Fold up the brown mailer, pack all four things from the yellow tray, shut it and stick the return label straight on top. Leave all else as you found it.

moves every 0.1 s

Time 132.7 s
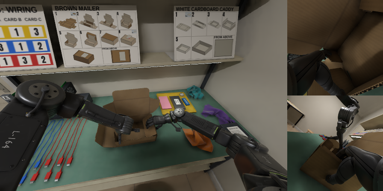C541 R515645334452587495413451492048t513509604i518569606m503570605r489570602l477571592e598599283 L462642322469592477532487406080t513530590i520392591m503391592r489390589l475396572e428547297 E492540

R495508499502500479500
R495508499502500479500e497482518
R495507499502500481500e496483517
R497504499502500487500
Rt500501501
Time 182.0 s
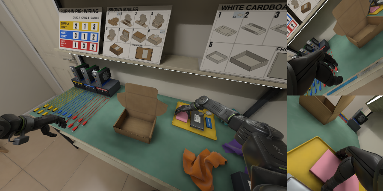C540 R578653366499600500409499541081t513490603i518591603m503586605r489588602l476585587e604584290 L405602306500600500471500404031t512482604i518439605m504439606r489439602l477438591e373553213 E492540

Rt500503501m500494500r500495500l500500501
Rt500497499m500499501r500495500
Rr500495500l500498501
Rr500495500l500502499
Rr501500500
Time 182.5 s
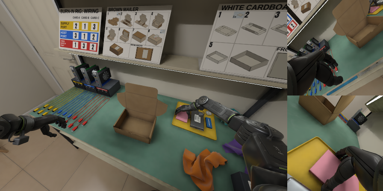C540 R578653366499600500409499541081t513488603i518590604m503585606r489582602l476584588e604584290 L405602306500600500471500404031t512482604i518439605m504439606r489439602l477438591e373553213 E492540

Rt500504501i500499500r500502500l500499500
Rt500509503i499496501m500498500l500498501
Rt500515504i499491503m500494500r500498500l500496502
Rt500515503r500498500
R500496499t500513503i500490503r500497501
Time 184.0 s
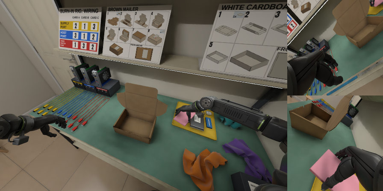C541 R567633345499599488428508569081t514492604i518586605m503584605r490583602l476581589e621569273 L405602305500600500471500404031t512482604i518439605m504439606r489439602l477438591e373553213 E492540

R473486453491523501500
R470487457492523500500
R466487462492523500500
R460489470493523499500e495502510
R452490480495523498500e487510524
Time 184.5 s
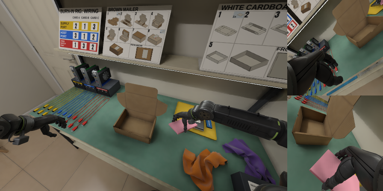C541 R556629329494597478451516586080t513492604i518586605m503584605r489583602l476581589e623566269 L405602305500600500471500404031t512482604i518439605m504439606r489439602l477438591e373553213 E492540

R445493491497523498500e476518538
R441495502499521497500
R439496509501520497500
R438497514502519496500i501500500m501494500r500498500e447518557
R437497515502518496500e440504559
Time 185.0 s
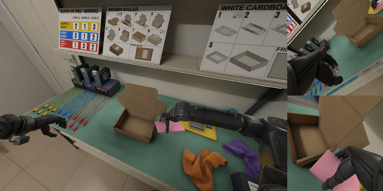C541 R530627328492597478483521596080t513492604i518586605m503584605r489583602l476581589e609575288 L405602305500600500471500404031t512482604i518439605m504439606r489439602l477438591e373553213 E492540

R437497516502517495500e435488559
R438497516503517495500e428472556
R439497517503517495500e423460550
R440497517503518495500e418456541
R440497517503518495500e416461530
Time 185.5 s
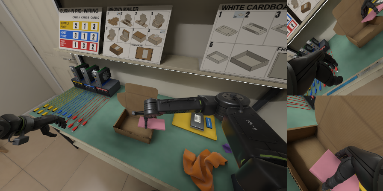C541 R504626336493598482509518598080t513492604i518586605m504584605r489583602l476581589e579565310 L405602305500600500471500404031t512482604i518439605m504439606r489439602l477438591e373552213 E492540

R440497516503518496500t500512503i499499500r500497501e412465520
R439498516503517496500e410468509
R450497513503514497500e424475502
R469497508502509498500
hold
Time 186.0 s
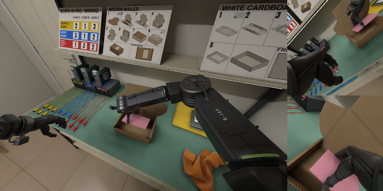C541 R482626342496599486532514594080t513492604i518586605m504584605r489583603l476581589e548553315 L406602305500600500471500404031t512482604i518439605m504439606r489439602l477438591e374552213 E492540

hold
hold
hold
R502514502507499498500e490502499
R503529505513499496500e483509498 Le499501501
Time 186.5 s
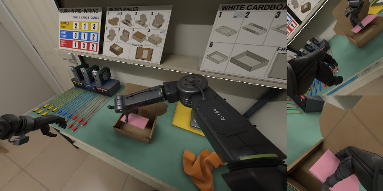C541 R481626342496599487533514593080t513492604i518586605m504584605r489583603l476581589e545552315 L405602305500600500471500404031t512482604i518439605m504439606r489439602l477438591e373552213 E492540

R503542505513499496500e482519497
R503547503e483528497
R503549501504500499500e486532496
R502547499e488532495
R502539499
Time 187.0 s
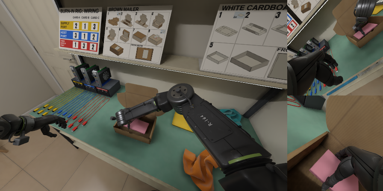C541 R482643345500600499532500595080t513492604i517586605m504584605r489582603l476581589e539562314 L406602305500600500471500404031t512482604i518439605m504439606r489439602l477438591e374553213 E492540

R501529498t500513503i501500500m499493501r500499500
R501517499
R501508499
hold
hold
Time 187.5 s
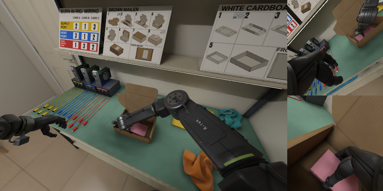C541 R482653345500600500532499595080t513492604i518586605m503584606r489583602l476581589e537568313 L405602305500600500471500404031t512482604i518439605m504439606r489439602l477438591e374553213 E492540

hold
Rt500506502m500497500
Rt500501500m500500501r500499500
Rt500499500i500501500m500501500r500501500l500501500
Rt500499500i500502499m500502500r500502500l500502499
Rt500499500i500503499m500503500r500503500l500502499
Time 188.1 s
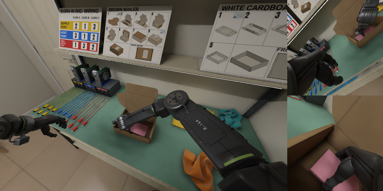C541 R482653345500600500532500595081t513490603i518587605m503585606r489584602l476582589e537568312 L405602305500600500471500404031t512482604i518439605m504439606r489439602l477438591e374553213 E492540

Rt500498499i500504499m500503500r500503500l500502499
Rt500498499m500503500r500503500l500504498
Rm500504498r500506499l500504498
Rl500505497
Ri500502499m501503499r500504499
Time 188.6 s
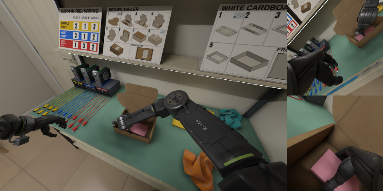C541 R482653345500600500532500595081t513488602i518589604m503590605r489589602l477585588e537568312 L406602305500600500471500404031t512482604i518439605m504439606r489439602l477438591e374553213 E492540

Rl500506496
hold
R501491499l499504497
R501476498
R501462498e506476505
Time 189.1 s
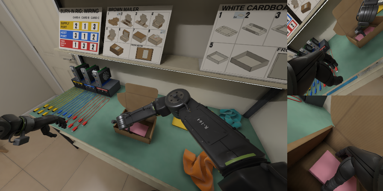C541 R482651344500600500532500595081t513488602i518588604m504592604r489592601l477588586e538567313 L406602305500600500471500404031t512482604i518439605m504439606r489439602l477438591e374553213 E492540

R501455498e506468505
R500452498e502459503 Le500500501
R500451498e499455500
R500459498e498459498
R501475498e498475498
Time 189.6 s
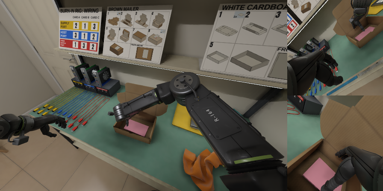C541 R481632344500600500532500595081t513487602i518588604m504592604r489592601l477588586e540550314 L405602305500600500471500404031t512482604i518439605m504439606r489439602l477438591e374553213 E492540

Re499490499
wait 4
R501499499
R502499499
hold
hold
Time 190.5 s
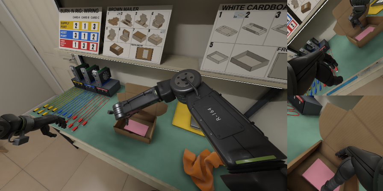C541 R482629344500600500532500595081t513487602i518589604m504592604r489592601l477589585e540547314 L406602305500600500471500404031t512482604i518439605m504439606r489439602l477438591e374553213 E492540

hold
R521498494498494501500t500498499i500504498m500501499r501502499
R540497488497489503500t500493496i500511494m500506496r501507496l500505496
R556497484495485504500i500511494e565484502
R561497481495484505500m500505497r500505497e570485497
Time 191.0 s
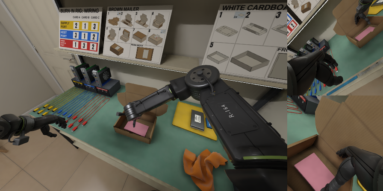C541 R494629340497600497521504598081t513481599i518596601m504597601r490598598l477591584e552544315 L406602305500600500471500404031t512482604i518439605m504439606r489439602l477438591e374553213 E492540

R562498480494483504500i500506496l500504497
R561498479494483504500i500504497e580500485
R560498480494483504500e587513477
R561497480494483505500l499503498e591520466
R562497481495483505500e586519457
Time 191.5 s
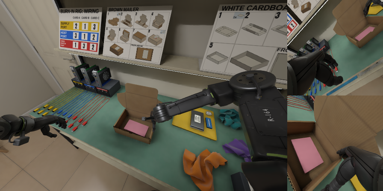C541 R519628332493599488496512599081t513480598i517597600m504599600r490599597l477595581e586545308 L405602305500600500471500404031t512482604i518439605m504439606r489439602l477438591e374552213 E492540

R562498481495483504500e579520449
R560498482495483504500e572521442
R560498482495483504500e563518437
R561499486496482504500e555515434
R562500492497481503500e543513437
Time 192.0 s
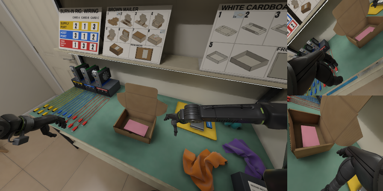C541 R544627325491597479470518594081t513480598i517597600m504599600r490599597l476596580e616553284 L405602305500600500471500404031t512482604i518439605m504439606r489439602l477438591e373553213 E492540

R562502501499480502500
R560503509501479502500
R557504518504478502500
R555506526506478501500
R552507531508478500500
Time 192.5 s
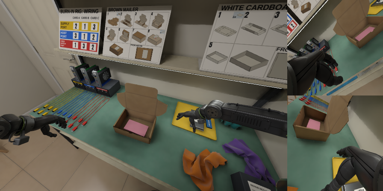C541 R568629332495598480443514581081t513480598i517597600m504599600r490599597l476596580e625556267 L405602306500600500471500404031t512482604i518439605m504439606r489439602l477438591e373553213 E492540

R551507534509478500500
R549508535509479500500
R549508536509479500500
R549508536509479500500
R549508536510478500500
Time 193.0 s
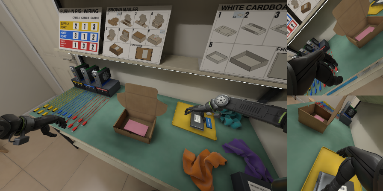C541 R589633347499600490421505561081t513480598i517597600m504599600r490599597l476596580e623558272 L405602305500600500471500404031t512482604i518439605m504439606r489439602l477438591e373553213 E492540

R549508536510478500500e480511535
R546508534509480500500
R532505525507486499500
R516502513504492499500
hold
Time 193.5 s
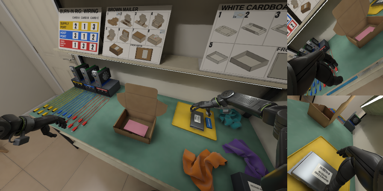C541 R603636358499600499410500543081t513480598i517597600m504599600r490599597l476596580e615563283 L405602305500600500471500404031t512482604i518439605m504439606r489439602l477438591e373553213 E492540

R501499499501499499500
hold
hold
R499515497
R499530494501499500500e496519502
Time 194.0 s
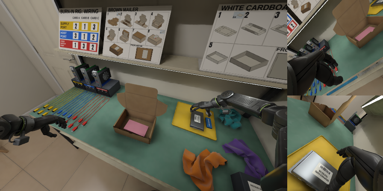C541 R603638358500600500409500542081t513480598i517597600m504599600r490599597l476596580e615563284 L405602305500600500471500404031t512482604i518439605m504439606r489439602l477438591e373553213 E492540

R498538493e494525503
R499536494e493527503
R499531496500499499500e491524504
R500527497e490522504
R500518498
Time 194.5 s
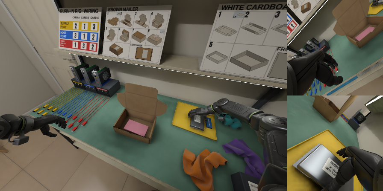C541 R603652356500600500408500540081t513480598i517597600m504599600r490599597l476596580e612573285 L405602305500600500471500404031t512482604i518439605m504439606r489439602l477438591e373553213 E492540

R500509498500500500500
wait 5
R499499499
hold
hold
hold
Rt500505503i500487505m500495503r500494503l500496503
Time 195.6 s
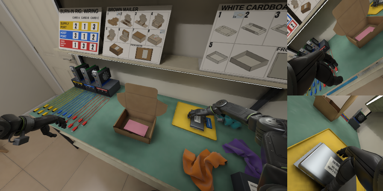C541 R602653356500600500409500540081t513480598i517597600m504599600r490599597l476596580e611575286 L405602305500600500471500404031t512482604i518439605m504439606r489439602l477438591e373553213 E492540

hold
Rm500495503r500494503l500496503
R500500499t500500499i500501500m500494503r500495503l500496503
Rm500495502r500496502l500496503
Rm500495501r500495501l500495503
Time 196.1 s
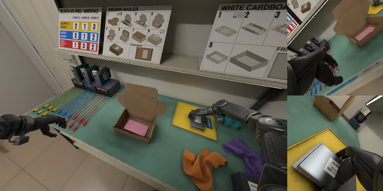C541 R603653356500600500409500540081t513481599i517588605m504590605r490591602l476590585e611575286 L405602305500600500471500404031t512482604i518439605m504439606r489439602l477438591e373553213 E492540

Rm500495500r500495500l500495503
Rt500499500m500494500r500494500
Rm500494500r500494500l500499501
Rm500494500r500494500
R500497499t500502501i500499500m500499500r500497500l501498501
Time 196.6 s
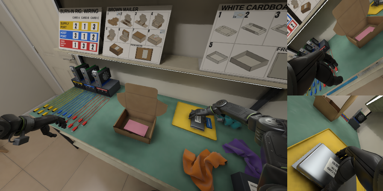C541 R602653356500600500408500540081t513480598i517588604m504583605r490582602l476585587e611575286 L405602305500600500471500404031t512482604i518439605m504439606r489439602l477438591e373553213 E492540

R500486499t500509503i500496501m500499500l501496502
R499474498t500515505i500493502m500497501r500498501
R494463495500502500500t499518505i500493502m500495501r500496501
R488460490498505500500i500495501
R476465482496511500500t500511502i500496501m500495500l500498501
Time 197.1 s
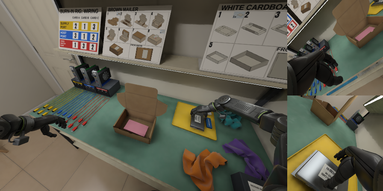C541 R601643355501600500409501542069t513497604i517579607m504579606r490579603l477581589e616569281 L405602305500600500471500404031t512482604i518439605m504439606r489439602l477438591e373553213 E492540

R464473474494516500500t500490498i500507498m500499499
R455480468493520500500t500493500i500504498m500496499r500496499l500496502
R451484464492521501500t500499500i500504498m500495500l500496502
R450485463492522501500t500504501r500496500l500496502
R449486463491522501500t500501500i501503498m500495500r500495500l500495501
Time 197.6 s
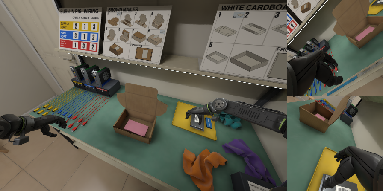C541 R584635343501599490424507564067t513496605i517579607m504573605r490574602l477576591e624561269 L405602305500600500471500404031t512482604i518439605m504439606r489439602l477438591e373553213 E492540

R449486464491522501500t500503500i501503498m500495500r500495500l500495500
R449487465491522501500t500505500i500503498m500495500r500495500l500496500
R448487467492522501500i500508498m500495500r500495500l500496500
R447488471493523500500t500505500m500495500r500495500l500495500e496498511
R443489478495523499500t500505500m500495500r500495500l500495500e491498523
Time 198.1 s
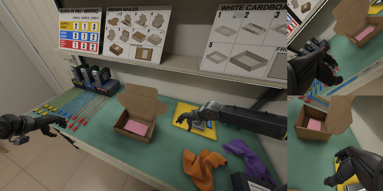C541 R560629327495597478451517585060t513502605i518586605m504564605r490566602l477567592e625559267 L405602306500600500471500404031t512482604i518439605m504439606r489439602l477438591e373553213 E492540

R441491486496523499500t500505500m500495500r500495500l500496500
R439493495498522498500t500505500m500495500r500495500l500495500
R439495503499521497500t500505500m500495500r500495500l500495500
R438496509501520497500t500505500m500495500r500495500l500495500
R438497513502520496500t500505500m500495500r500495500l500495500e449507560
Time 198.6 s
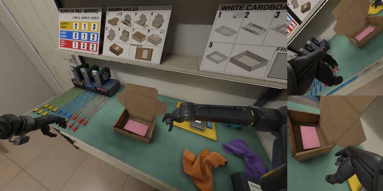C541 R537627327493597477476521595051t513509605i518587605m504558605r490559602l477561592e614561286 L405602305500600500471500404031t512482604i518439605m504439606r489439602l477438591e373553213 E492540

R439498514502519496500t500505500m500495500r500495500l500495500e440504558
R439497515503519496500t500505500m500495500r500495500l500495500e432496555
R439497515503519496500t500505500m500495500r500495500l500495500e427485550
R439498515503519495500t500505500m500495500r500495500l500495500e419474545
R439498516503518495500t500505500m500495500r500495500l500495500e414468536
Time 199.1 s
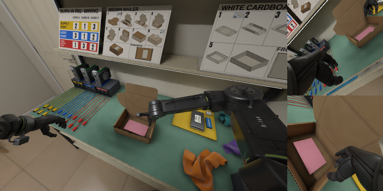C541 R509626334494598482507519598039t513517605i518587605m504549605r490551602l477552592e586558308 L405602305500600500471500404031t512482604i518439605m504439606r489439602l477438591e373553213 E492540

R440498516503518495500t500505500m500495500r500495500l500495500e411465526
R440497516503518495500t500505500m500495500r500495500l500495500e407468516
R444497515503518496500t500505500m500495500r500495500l500495500e412473506
R460497510502513497500t500505500r500495500l500495500e436481500
Rt500505500
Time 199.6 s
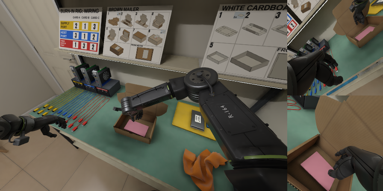C541 R487626340496599486531515594028t513524605i518587605m504542606r490543602l476545592e552546315 L406602305500600500471500404031t512482604i518439605m504439606r489439602l477438591e374553213 E492540

R494498501t500505500
Rt500505500
Rt500505500
Rt500505500
R500499499t500505500
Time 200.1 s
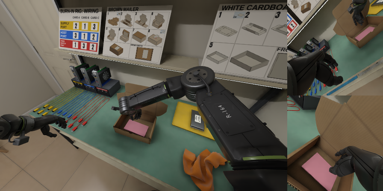C541 R486626340496599486532514594021t513531605i518587605m504542605r490542602l477543592e548545315 L405602305500600500471500404031t512482604i518439605m504439606r489439602l477438591e374553213 E492540

Rt499505500
Rt500504499i500499500r499505500l500504500
Rt500508497i500495502m500498499r500516500l500516500
Rt500502500i500499501m499500500r499507501l500509500
Ri500495500r500495500l501495500
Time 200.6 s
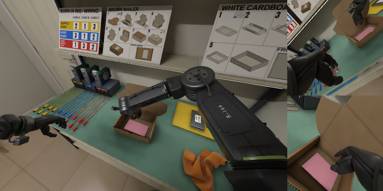C541 R486626340496599486532514594014t513537604i518585606m503542606r489552603l476554592e548545315 L405602305500600500471500404031t512482604i518439605m504439606r489439602l477438591e374553213 E492540

Ri500497500r500494500l501494500
Ri500499499r501493499l501493499
Rt500501500r500496499l500496499
Ri500504498
Ri500504498
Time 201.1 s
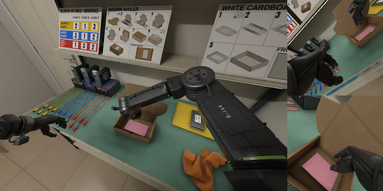C541 R486626340496599486532514594011t513537605i517579607m503542606r489542602l476544591e548545315 L405602305500600500471500404031t512482604i518439605m504439606r489439602l477438591e374553213 E492540

Rt500505498i500506499m501498499r500515500l500511501
Rt501512495i500502499m501496498r500517500l500517500
Rt499500500i500503499m500499500r501497500l501500500
Rt499497501i500500499r501495500
Ri500499499r500495500l501493500
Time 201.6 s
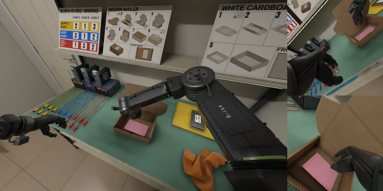C541 R486626340496599486532514594009t514540604i517582606m503541605r490547602l477548592e548545315 L405602305500600500471500404031t512482604i518439605m504439606r489439602l477438591e374553213 E492540

Ri500498499r500496500l501495500
Ri500497500r500495500l500497500
Ri500495500
Ri500495500
Ri500496500r500499500
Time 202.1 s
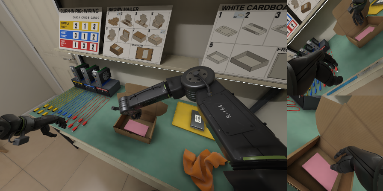C541 R486626340496599486532514594007t514539604i517576605m503541605r490543602l477544592e548545315 L405602305500600500471500404031t512482604i518439605m504439606r489439602l477438591e374553213 E492540

Ri500495500
Ri500495500
hold
Ri500495500
R503499499500499500500t499492501i501486501m500509500r500508500l500505500
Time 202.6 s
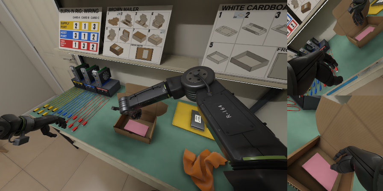C541 R486626340496599486532514594004t514538604i517568605m503541605r490543602l477544592e548545315 L405602305500600500471500404031t512482604i518439605m504439606r489439602l477438591e374553213 E492540

R518500494500495502500t499484500i500487500m500513500r500512500l500512500
R537500489499489503500t499479500i500496499m500518500r500515500l500519500
R553500485499485505500t500479500i500508499m500518500r500515500l500517500e561492496
R559500483498483505500t500480500i500515500m500518500r500516500l500520499e570490490
R561501482498482505500t500481500i500517500m500518500r500519500l500518498e572492484
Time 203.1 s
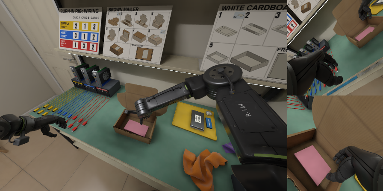C541 R503626336494599485515516598046t513510605i518570606m503567606r489566602l476571592e566542313 L405602305500600500471500404031t512482604i518439605m504439606r489439602l477438591e373552213 E492540

R560501482497482505500t500481500i500518500m500520500r500518501l500517496e575500478
R559500482498482505500t500482498i500517498m500520499r500521499l501513495e578510471
R559500482498483505500t500482495i500517495m500519496r500519497l500513493e581520462
R560501482498483505500t498484493i500515493m501516494r500516495l500514491e579524453
R560501483498483504500r500511495e573523446
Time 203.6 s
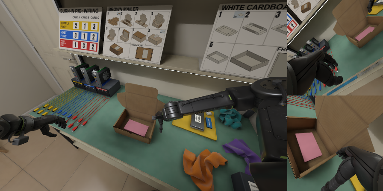C541 R527626329491598480488519597081t512483600i518596600m503596601r489595599l477593582e598547301 L405602305500600500471500404031t512482604i518439605m504439606r489439602l477438591e373553213 E492540

R560501485498482504500t500494497r500507496e564519441
R560502486498482504500m500502499e556518437
R560502491500481504500
R561504497501480504500
R560505506503479503500
